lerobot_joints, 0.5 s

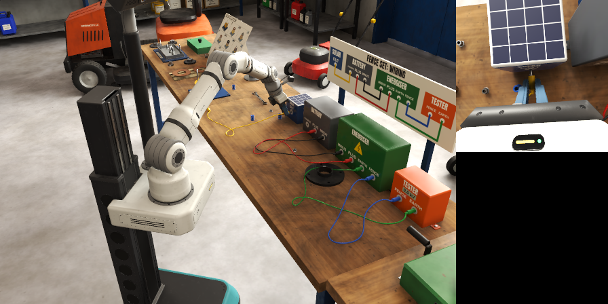R joints -70 55 65 -20 41 46, 365 703 902, 32 24 -91, 60 -80 0, 12. Torso joints 495. Base. Camera 608 -1095 1801, -24 82 -53, 96 26 -5
{"j1.pos": -70.2, "j2.pos": 55.4, "j3.pos": 65.0, "j4.pos": -19.8, "j5.pos": 40.9, "j6.pos": 46.0, "grip.pos": 11, "t1.pos": 494.7, "forward.pos": 0.0, "left.pos": 0.0, "turn_left.pos": 0.0}

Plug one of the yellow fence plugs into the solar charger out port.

{"j1.pos": -69.3, "j2.pos": 58.5, "j3.pos": 59.2, "j4.pos": -19.1, "j5.pos": 42.5, "j6.pos": 44.2, "grip.pos": 0, "t1.pos": 494.7, "forward.pos": 0.2, "left.pos": 0.0, "turn_left.pos": 0.0}
